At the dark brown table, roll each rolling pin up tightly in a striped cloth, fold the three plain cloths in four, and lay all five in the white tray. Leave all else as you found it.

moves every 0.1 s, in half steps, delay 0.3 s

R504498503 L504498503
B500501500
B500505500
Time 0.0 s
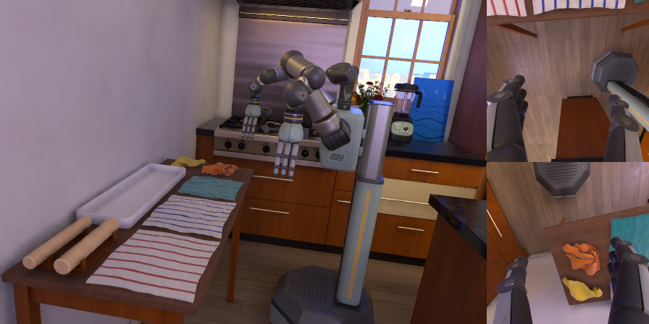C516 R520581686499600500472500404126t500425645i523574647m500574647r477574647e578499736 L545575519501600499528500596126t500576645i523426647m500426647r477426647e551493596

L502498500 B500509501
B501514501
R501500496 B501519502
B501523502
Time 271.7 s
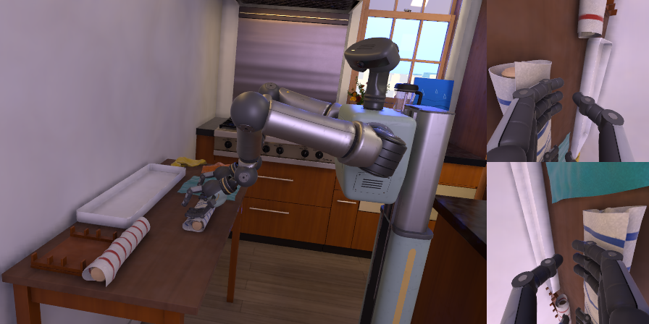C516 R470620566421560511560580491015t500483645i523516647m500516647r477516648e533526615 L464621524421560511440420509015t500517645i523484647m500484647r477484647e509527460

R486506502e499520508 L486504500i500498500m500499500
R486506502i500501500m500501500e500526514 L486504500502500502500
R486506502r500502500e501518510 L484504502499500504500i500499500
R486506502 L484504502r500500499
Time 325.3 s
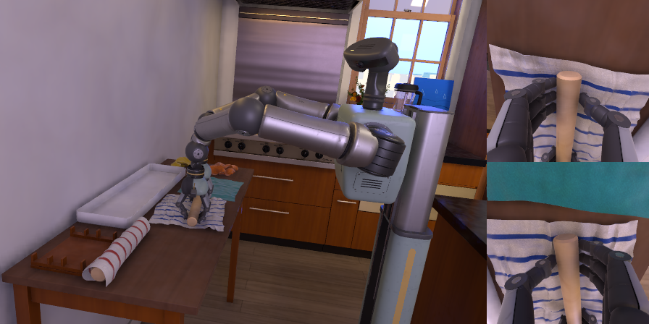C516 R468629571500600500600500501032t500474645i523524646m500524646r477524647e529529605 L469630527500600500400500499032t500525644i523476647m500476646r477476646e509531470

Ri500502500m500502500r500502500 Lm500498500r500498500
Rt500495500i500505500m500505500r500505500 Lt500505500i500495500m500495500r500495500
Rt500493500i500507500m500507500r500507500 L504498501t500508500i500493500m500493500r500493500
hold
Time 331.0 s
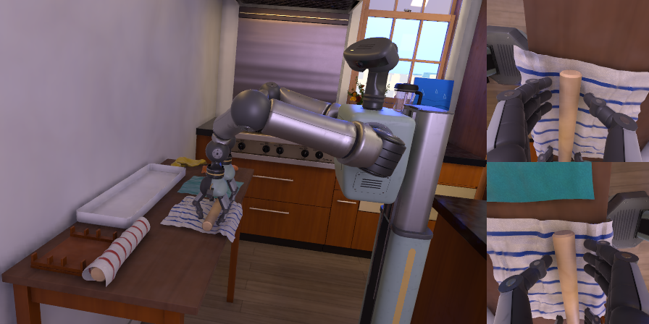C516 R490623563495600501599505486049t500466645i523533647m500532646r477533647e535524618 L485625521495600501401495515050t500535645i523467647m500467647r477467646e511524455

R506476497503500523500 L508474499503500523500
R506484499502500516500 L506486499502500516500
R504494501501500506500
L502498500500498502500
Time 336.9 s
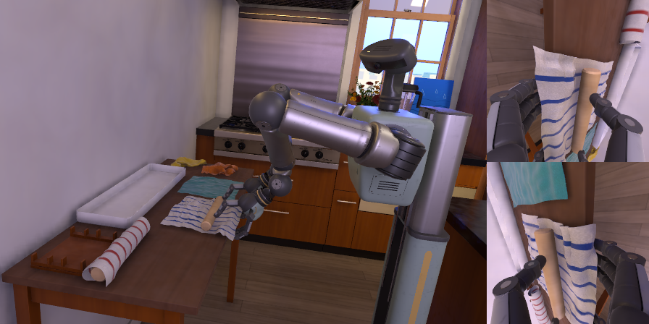C516 R503628561430571510570571490069t500456645i523543647m500543646r477542647e542524604 L498630518430571510430429510069t500544645i523457647m500458647r477458647e522524468

R488470500 L488468502501500496500
R486470500501500496500 L488470502501500496500
R484470500499500494500 L484470502499500496500
R481470504499500496500 L480470501499500496500
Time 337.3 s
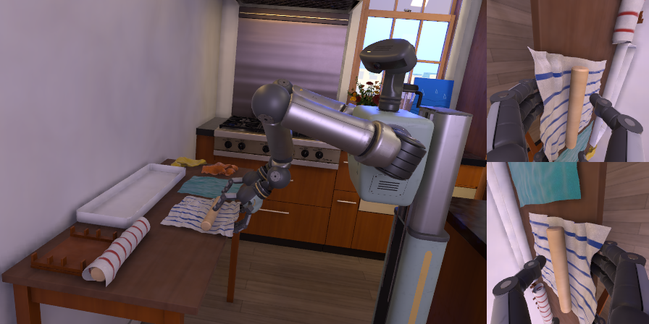C516 R501622561431572510571569490070t500456645i523544647m500543646r477543647e545519607 L496624519432572510428431510069t500544645i523457647m500458647r477458647e523518464

R479472503499500496500 L479472503501500496500
R477474503499500496500 L477474503501500496500
R473478502499500494500 L473478502499500494500
R473484502499500492500 L473482504499500492500
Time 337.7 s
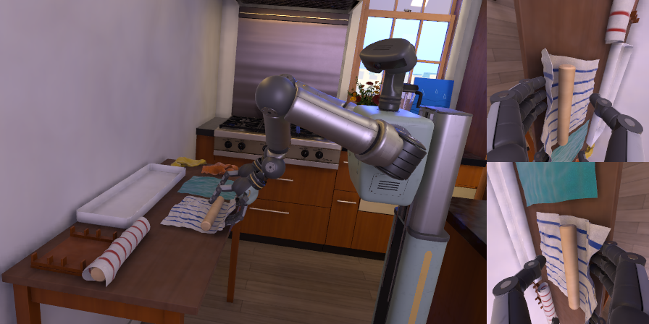C516 R497616562434574510574567489070t500456645i523544647m500543646r477543647e548515612 L492618519434574509426433510069t500544645i523457647m500458647r477458647e525515459

R471488504499500492500 L471488504499500492500
R469490504499500492500 L469492504499500492500
R469496504499500492500 L469496504499500492500e501502496
R471500504499500492500 L469500504499500492500
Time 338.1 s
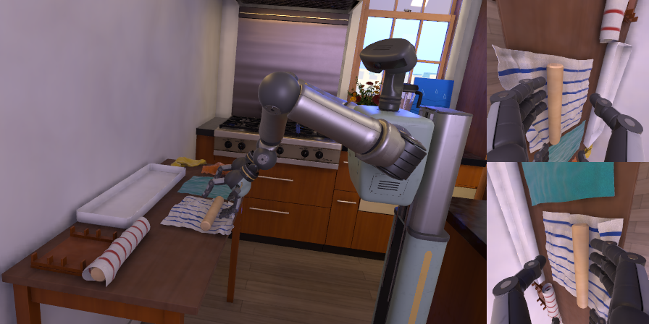C516 R491612562438578509577563489070t500456645i523544647m500543646r477543647e550514615 L486614520438578509423437511069t500544645i523457647m500458647r477458647e526513454

R471506504497500492500e496506497 L471504504499500492500
R471508504497500492500 L473508502499500490500
R473510504499498492500 L473510502499500490500
R475512503499498492500 L473512502499500492500
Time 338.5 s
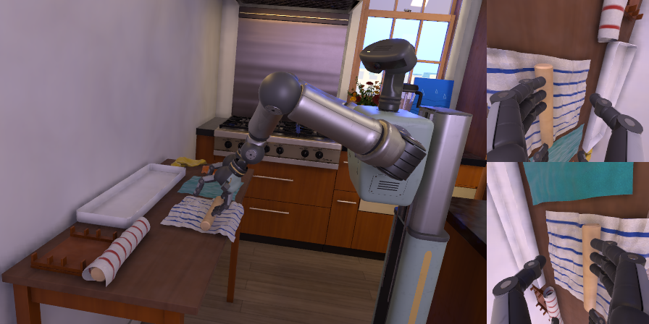C516 R484612563443582509581557488070t500456645i523544647m500543646r477543647e550514615 L479614521443582508419443511069t500544645i523457647m500458647r477458647e525514454

R475512503499500492500 L475512505499500492500
R475512503499500492500 L475512505499500492500
R475510505499500492500 L475510503499500492500
R475510505499500492500 L475512503497500492500
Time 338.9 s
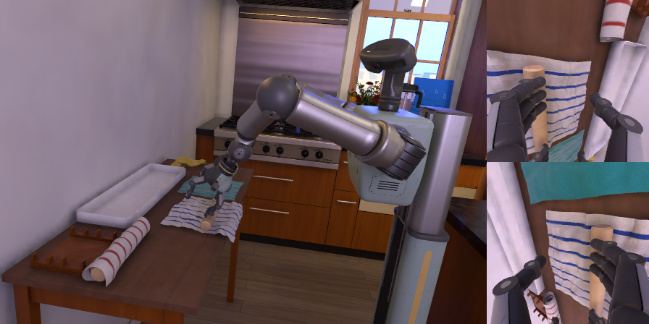C516 R478615564449586507585551488070t500456645i523544647m500543646r477543647e548517614 L473617522450586507415449512069t500544645i523457647m500458647r477458647e524517455

R475510503499500492500 L475512503497500492500
R475510503499500492500 L475510503499500492500
R477506503499500494500 L477506503501500494500
R479504503499500496500 L480504501501500496500
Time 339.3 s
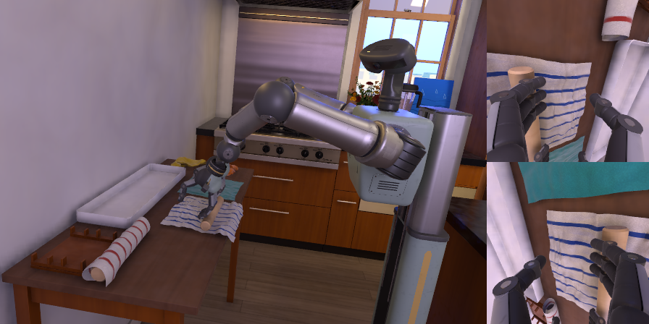C516 R472618565455589507588545488070t500456645i523544647m500543646r477543647e546520611 L467620523456589506411455513069t500544645i523457647m500458647r477458647e523520458

L488500500
R498498500
R502498500500500500500 L504498501
hold
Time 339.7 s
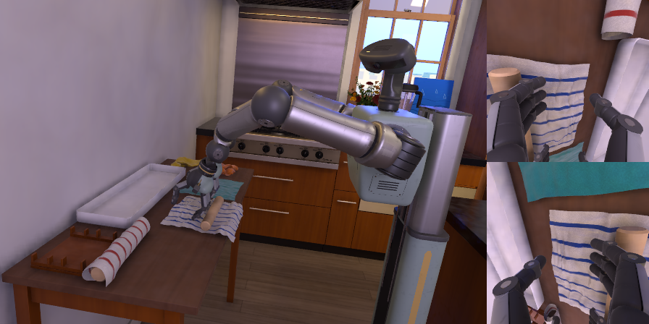C516 R467620566459591506590541487070t500456645i523544647m500543646r477543647e544522609 L462622524460591506410459513069t500544645i523457647m500458647r477458647e522522460

R504496501t500502501i500498500m500498501r500498500 L504496501t500498500i500502500m500501500r500502500
R514488504t500505500i500495500m500495500r500495500 L510490497t500495500i500505500m500505500r500505500
R525480507i500492500r500492500 L523480493
R544476502501500504500t500505500i500495500m500495500r500495500 L542474491499500504500t500495500i500505500m500505500r500505500e508476483
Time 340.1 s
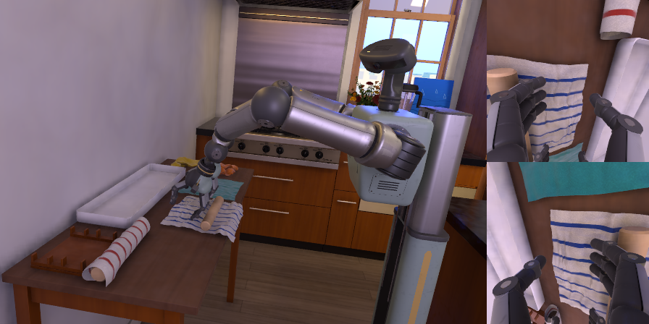C516 R467620566460591506590541487070t500456645i523543647m500543646r477543647e544522609 L462621524460591506410459513069t500544645i523457647m500458647r477458647e522522460

R561476494501500508500t500505500i500495500m500495500r500495500 L560476490501500508500t500495500i500505500m500505500r500505500e511474479
R574484488501500510500t500505500i500496500m500495500r500496500e519478523 L576484490501500510500t500495500i500505500m500505500r500505500e509478475
R584496489502502512500t500501500i500499500m500499500r500499500e514484518 L584496487500500512500t500499500i500501500m500501500r500501500e509486479
R588506488502502512500t500505500i500497500m500498500r500497500e509492511 L586506487502500514500t500495500i500502500m500503500r500502500e504492488
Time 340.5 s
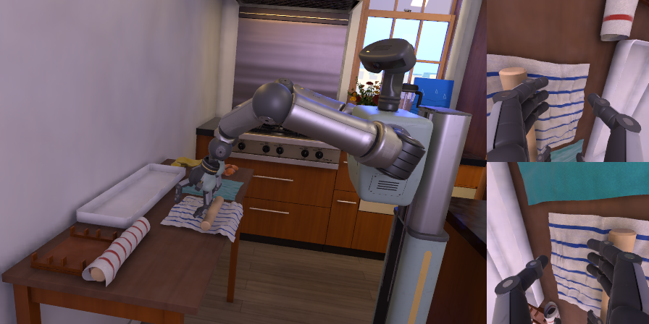C516 R473616567458590506589543488060t500460645i523537647m500538646r477537647e548518614 L468618522458590506410457513059t500540645i523463647m500463647r477463647e524517456

R588516488502500512500t500502500i500498500m500498500r500499500e503498504 L588516488502500512500t500498500m500502500e500498500
R584524489502500512500t500504500r500497500e495504493 L586524489502500512500t500496500i500502500m500503500r500502500
R580532489502500512500t500501500r500499500e485512480 L580532491502500512500t500499500i500501500m500501500r500501500
R570538489502500512500e476520467 L568538491500500512500
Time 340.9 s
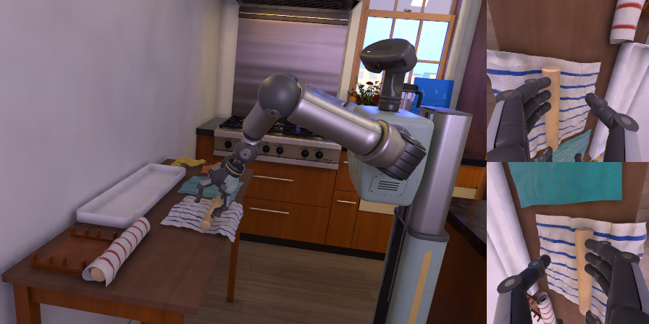C516 R491616564449586507585551487053t500464645i523534647m500535646r477534647e551515617 L486618520449586507415449512052t500536645i523466647m500466647r477466647e525514453

R558544492502500512500 L557544494500500512500
R543548496502500512500 L543550494502500514500
R527546498502500514500 L529548496502500514500
R516542498502500512500 L518542498501500510500
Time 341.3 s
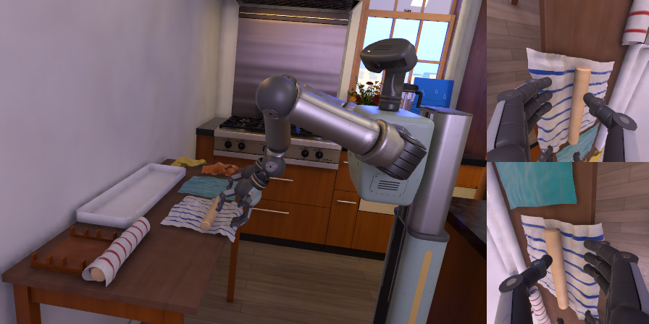C516 R507623562441580508579560489050t500466645i523533647m500533646r477533647e546519611 L502625518441580509421440511049t500534645i523467647m500467647r477467647e523519462

R508534499503500510500 L508534499501500508500
R498524500 L498526500501500508500
R488516500501500504500 L488516500
R481508504 L481508504500498502500
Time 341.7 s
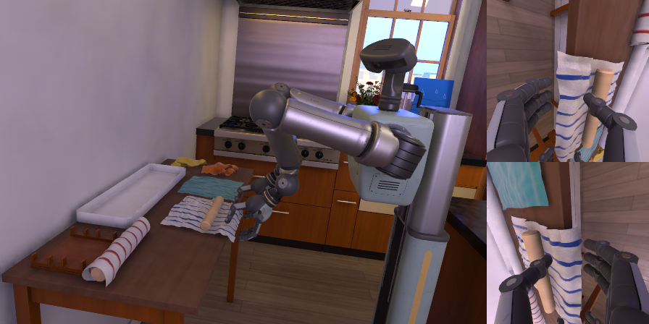C516 R512633561433574509573567490050t500466645i523533647m500533646r477533647e540528602 L507635517434574510426433511049t500534645i523467647m500467647r477467647e521528473

R477502503500500502500 L477500503
R479494503500500502500 L479494503500500502500
R486488502501500504500e504502515 L484488502501502504500
R494484499 L492482501
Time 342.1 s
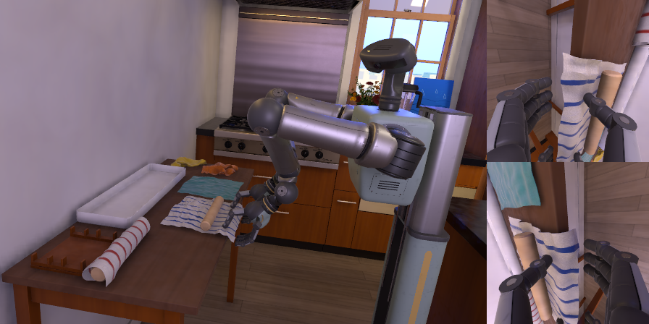C516 R509636561431572510571569490050t500466645i523533647m500533647r477533647e540530603 L503638517431572509428431510049t500534645i523467647m500467647r477467647e521530472

R498480500 L498480500e504482499
R500474500500500502500 L502476500500500502500
R502472498499500504500 L504472501501500504500
R502472498499500506500 L504472501501500504500
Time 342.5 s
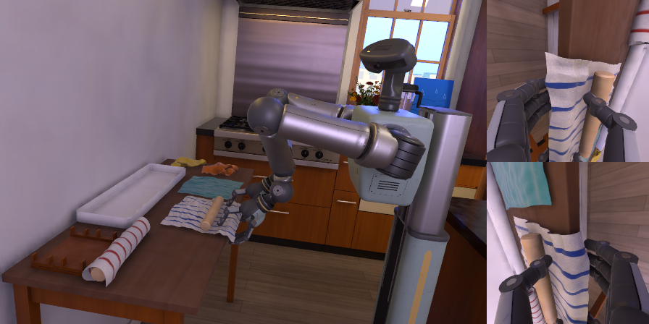C516 R505634562430571510570571490050t500466645i523533647m500533646r477533647e541529605 L500636518430571510430430510049t500534645i523467647m500467647r477467647e521528471

R500472498501500504500 L500472500499500506500
R498476500501500504500 L498476500499500506500
R494478501501500504500 L496480499501498504500
R492482501 L494482501
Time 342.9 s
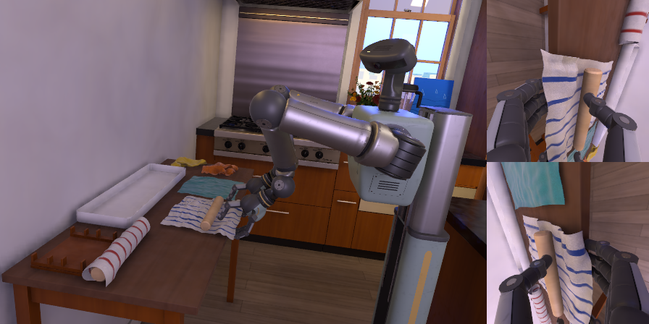C516 R505628562428569510568573490050t500466645i523533647m500533647r477533647e542526605 L500630518428569511432428510049t500534645i523467647m500467647r477467647e522524472

R492484501r500498499 L494484501
R498492500 L496490499
R500496498500500502500 L500496500
R502498498
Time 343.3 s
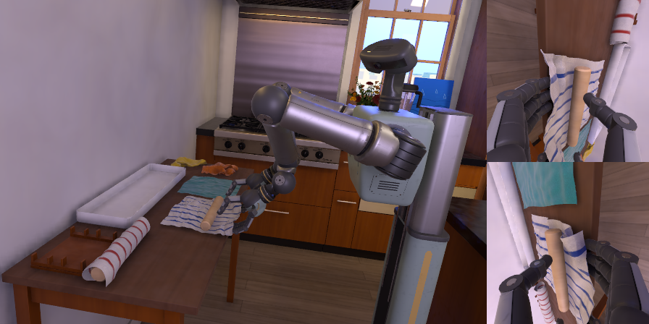C516 R504624562427567511567574491050t500466645i523533647m500533647r477534647e543523605 L498626518427567510433426509049t500534645i523467647m500467647r477467647e523521471

hold
hold
hold
hold
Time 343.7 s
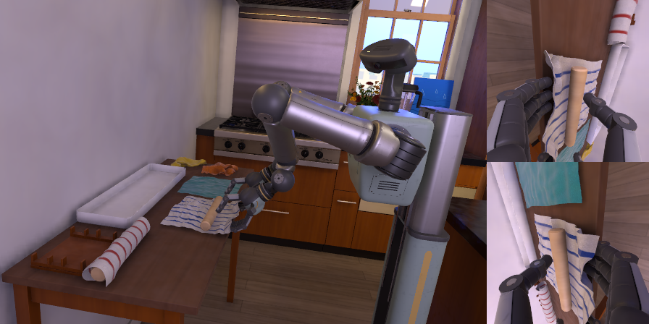C516 R503624562426567510566575491050t500466645i523533647m500533647r477533646e543523605 L498625518427567510433426509049t500534645i523467647m500467647r477467647e523521471

R504500501
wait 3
Rt500504500i500496500m500497500r500497500 L504500499t500497500i500504500m500504500r500504500
R504500499500500498500t500505500i500495500m500495500r500495500 L504502499t500495500i500505500m500506500r500505500
R506502499t500505500i500495500 L504502501498500498500i500505500r500505500
R506504499t500505500i500494500m500495500r500495500 L504502501t500495500i500505500m500506500r500505500
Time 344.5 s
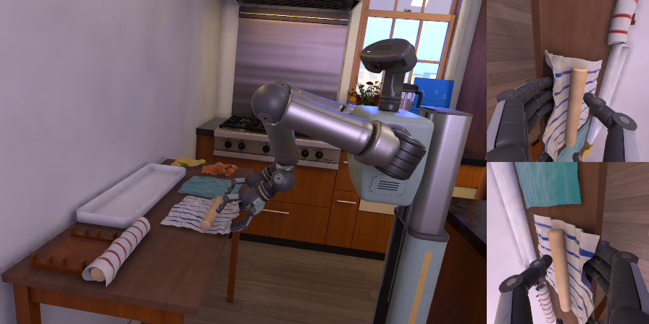C516 R503624562426567510566574491050t500466645i523533647m500533647r477533646e543523605 L498625518427567510433426509049t500534645i523467647m500467647r477467647e523521471

R506504499498500498500t500505500i500494500m500495500r500496500 L506502499t500495500i500505500m500506500r500505500
R504504499t500505500i500494500m500495500r500496500 L506504499500500498500t500495500i500505500m500506500r500505500
R506504499500500498500t500505500i500494500m500495500r500496500 L506504499t500495500i500505500m500506500r500505500
R506504499t500505500i500494500m500495500r500496500 L506504499500500498500t500495500i500505500m500506500r500505500
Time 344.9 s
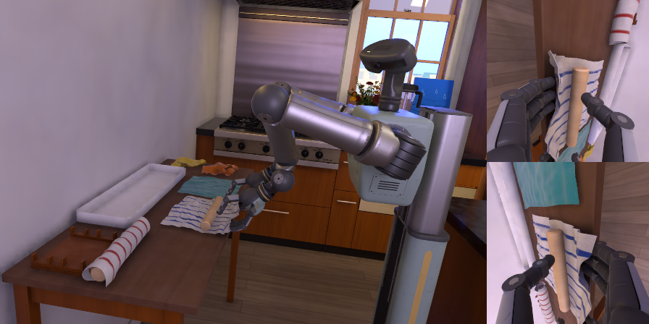C516 R504625562427568510567574491039t500471645i523527647m500528647r477528646e543524606 L498626518427568510433427510037t500529645i523472647m500474647r477473647e522522471

R506502499500500498500t500505500i500494500m500495500r500496500 L506504499t500495500i500505500m500506500r500505500
R504502499t500505500i500494500m500495500r500496500 L504502499500500498500t500495500i500505500m500506500r500505500
R504502499500500498500t500505500i500494500m500495500r500496500 L506502501t500495500i500505500m500506500r500505500
R506504499t500505500i500494500m500495500r500496500 L506504501t500495500i500505500m500506499r500505500
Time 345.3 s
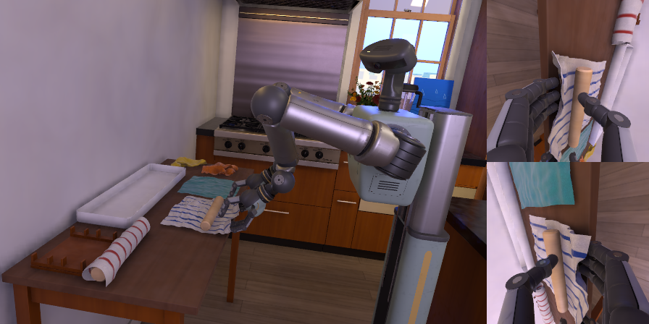C516 R505626562428569510568573491028t500476645i523520647m500522647r477523646e543525606 L499627518428569510432428510025t500524645i523478647m500481647r477478647e522522471

R506502499t500505500i500494499m500495500r500496500 L506504499500500498500t500495500i500505500m500506499r500505500
R506502499498500498500t500505500i500494499m500495500r500496500 L506504499t500495500i500505500m500506500r500505500
R506502499t500505500i500494500m500495500r500496500 L506502499498500498500t500495500i500505500m500505500r500505500
R506504499500500498500t500505500m500495500r500496500 L506502499t500495500i500505500m500505500r500505500
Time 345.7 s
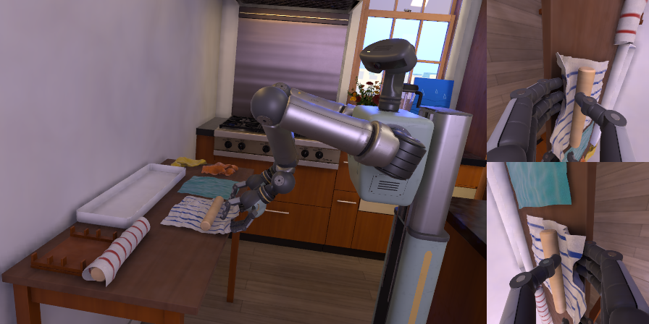C516 R505627562429570510569572490017t500482645i523513647m500516647r477519646e542525606 L500629518429570510431428510013t500519645i523484647m500488647r477484647e522523470

R506504499t500505500i500495500m500495500r500496500 L506502499500500498500t500495500i500505500m500506500r500505500
R504502499500500498500t500505500i500494500m500495500r500496500 L506504499t500495500i500505500m500505500r500505500
R504502499t500505500i500494500m500495500r500496500 L504502499500500498500t500495500i500506500m500505500r500505500
Rt500505500i500495500m500495500r500496500 Lt500494500i500506500m500505499r500506500
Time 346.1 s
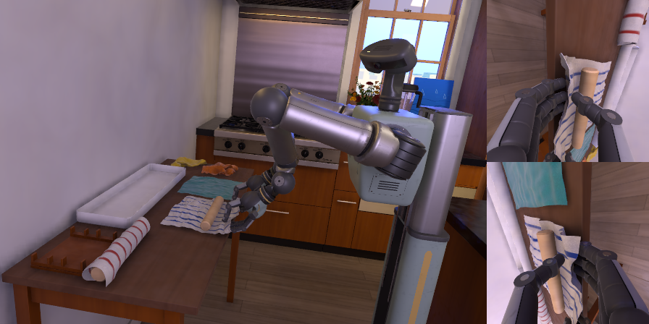C516 R506628562430571510570570490006t500487645i523507647m500511647r477514646e542526606 L501629518430571510430430510002t500513645i523489647m500494647r477490647e522524470

Rt500506500m500494500r500496501 L502498500t500493499i500506500r500506500
Rt500507499m500493499r500495500 Lt500497499i500503500m500504499r500503500
Rt500503499m500497499r500495500 Lt500492496i500503498m500508497r500503498
R502498498r500494500 Lt500487495i500504498m500510496r500504498
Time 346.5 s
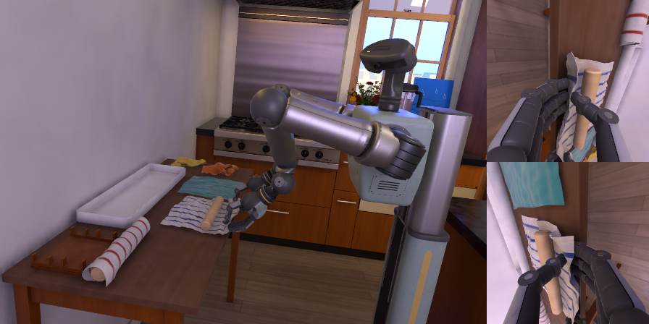C516 R507629562431571510571570490000t500490646i523501647m500508648r477510646e542526606 L501630517431572510429431510000t500512646i523496647m500495648r477495647e522524469

Rr500495500 Lt500485493i500505497m500511495r500505497
Rt500505498m500495498r500499500
Rt500509496i500497498m500493497r500499498 Lm500512495
Rt500513495i500495498m500491497r500498498 Li500501500r500501500
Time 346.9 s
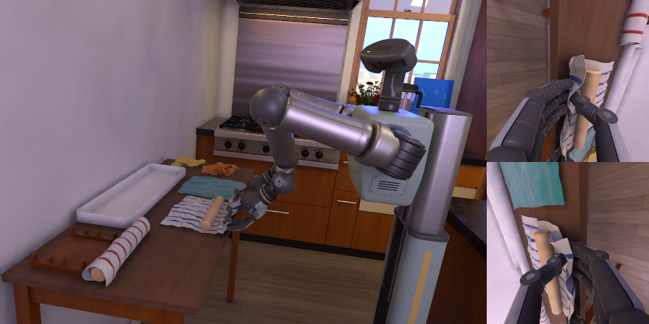C516 R507629562431571510571570490000t500491647i523500647m500508648r477504647e542526606 L501630518431572510429431510000t500510646i523500645m500494649r477500646e522524469

Rt500515493i500494497m500489496r500496498
Ri500496498
hold
hold
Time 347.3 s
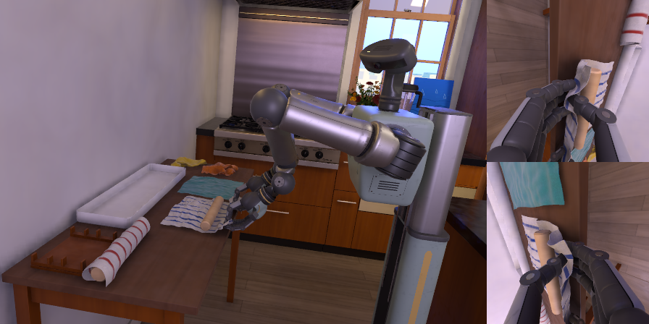C516 R507629562431571510571570490000t500492646i523497645m500509649r477502645e542526606 L501630518431572510429430510000t500507645i523503644m500492650r477502644e522524469

hold
R502492500499502496500 L504492499499500496500
R502484500499502490500 L504484499499500492500
R498476500498500486500e518472529 L500478500498500488500
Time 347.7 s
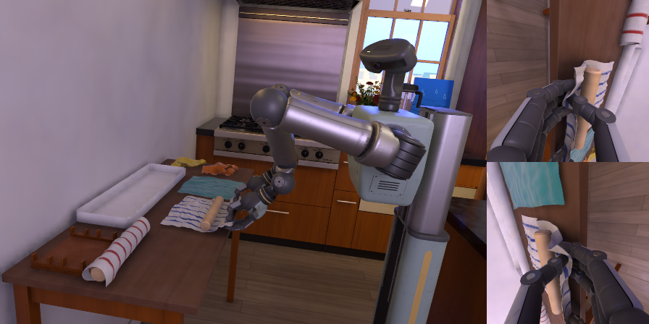C516 R507629562431571510571570490000t500492646i523495644m500509649r477501645e542526606 L501630518431572510429431510000t500506644i523503644m500491650r477502644e522524469

R494474499496500483500 L494474499496500483500
R490472501496500481500 L488472502497500479500
R484472502497500477500 L484472502497500477500e512472453
R478472501497500475500 L478472501497500475500
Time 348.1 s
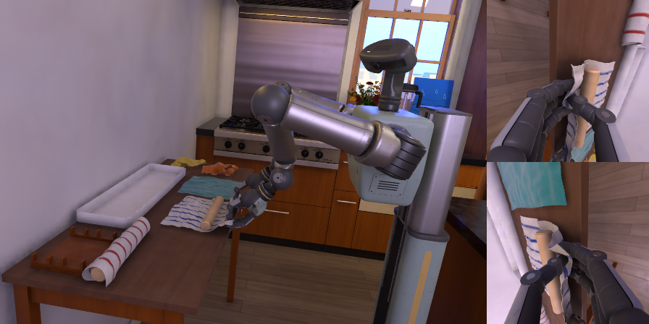C516 R506625562437577510576564489000t500492646i523495644m500509649r477501645e546521611 L501627518437577509424436511000t500506644i523503644m500492650r477502644e523519463

R473474502496500473500 L473472502497502475500
R469476504496498471500 L469476504496500471500
R467482506496498469500 L465482503494500469500
R465486505494500469500 L463486505496500469500
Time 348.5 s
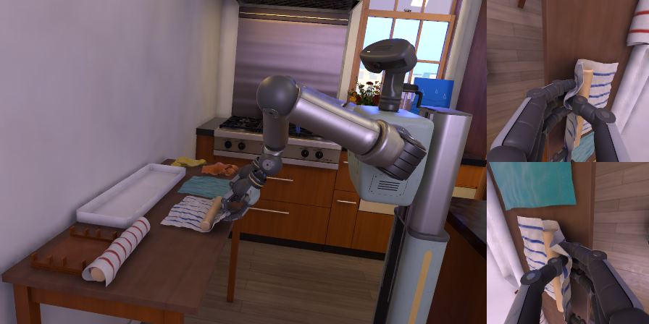C516 R502620562451587508586549487000t500492646i523495644m500509649r477501645e550517618 L497621518451587507414451512000t500506644i523503644m500492650r477502644e525514453

R465492505494502469500 L465492505496500467500
R465496503496500469500 L467498504496500467500
R467500504496500469500 L469502502496500469500
R471502504496500471500 L471506502496500471500
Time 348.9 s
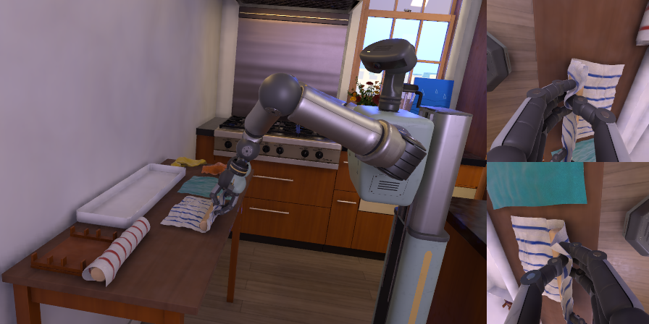C516 R495617564473596504595527486000t500492646i523495644m500510649r477501645e550517617 L489618519473596504405473514000t500506644i523503644m500492650r477502644e525515454

R473506504496500473500 L473506504496500473500
R477508505497500475500 L477510503495500475500
R481512504497500477500 L482512502497500477500
R484512502498500482500 L484514500497500479500
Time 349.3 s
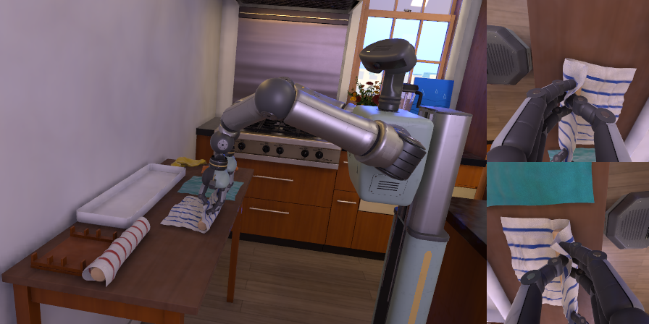C516 R488617564496600501599504486000t500493646i523495644m500510649r477501645e544520607 L483619520496600501401496514000t500506644i523503644m500492650r477502644e523519463

R486510500498500484500 L488514500496500483500
R492508501498500488500 L492510501498500488500
R496506501499500492500 L496508499499500492500
R500504502 L500504500499500496500
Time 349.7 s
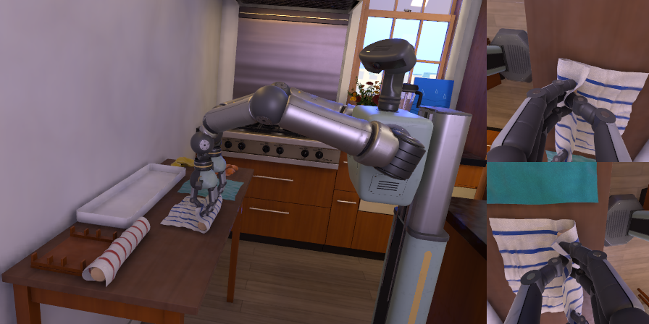C516 R484620565513599498598487486000t500493646i523495644m500510649r477501645e539526594 L478622521513599498402513514000t500506644i523503644m500492650r477502644e522524475

hold
hold
L504504499
Rt500512494i500501500m500488495r500499499 L504504499500500500500t500491496r500499500
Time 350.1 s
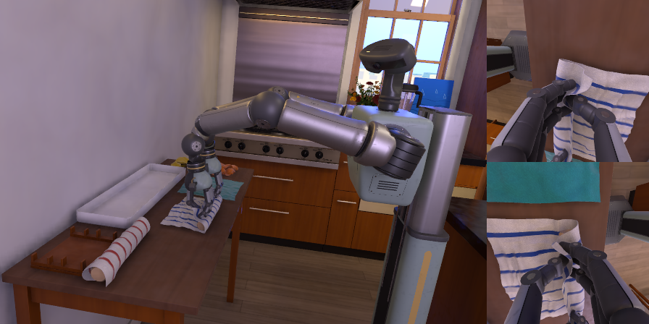C516 R482622565519598498597481486000t500493646i523495644m500510649r477501645e538528589 L477623521519598497403519514000t500505644i523503644m500492649r477502644e523527480

R502502500t500500498i500513504m500499498r500510502 L502508498t500503500i500488503m500502498r500488503
R500504500t500477501i500535505m500520499r500527503 L498510500t500525502i500470504m500480499r500469504
R498504502500500502500t500462500i500547502m500534498r500540501 L498510500499500504500t500540501i500459503m500467498r500457502
R496502501501500506500i500537500r500532500 L496506499501500508500m500468499r500466501
R498500500501500508500t500474498i500525498m500521498r500522499 L496502499503500510500t500526499i500474499m500477498r500479499
